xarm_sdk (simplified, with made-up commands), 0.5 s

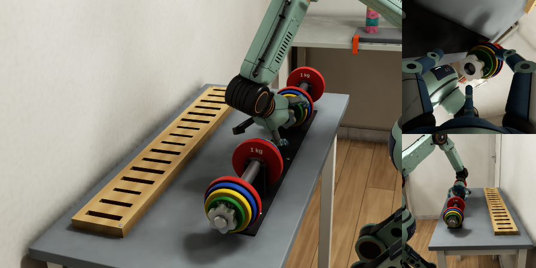R 309 170 79, -11 -83 -55, 16 -56 81, 105, tips 0 -60 147, 53 30 147, -53 30 146. Base. Camera 0 1406 635, 36 -83 -42, -93 -37 -6
arm.set_servo_cartesian([309.0, 170.3, 78.9, 124.4, 11.3, -0.1])
arm.set_gripper_position(630)
arm.move_thumb(0.0, -60.4, 146.8)
arm.move_index(52.7, 30.3, 146.5)
arm.move_middle(-52.6, 30.5, 146.4)
base.move(0.0, 0.0, 0.0)

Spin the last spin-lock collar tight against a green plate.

arm.set_servo_cartesian([311.6, 177.8, 123.4, 120.3, 10.8, 0.1])
arm.set_gripper_position(631)
arm.move_thumb(0.0, -60.6, 146.8)
arm.move_index(53.1, 30.6, 146.3)
arm.move_middle(-52.7, 30.7, 146.2)
base.move(-0.1, 0.0, 0.0)
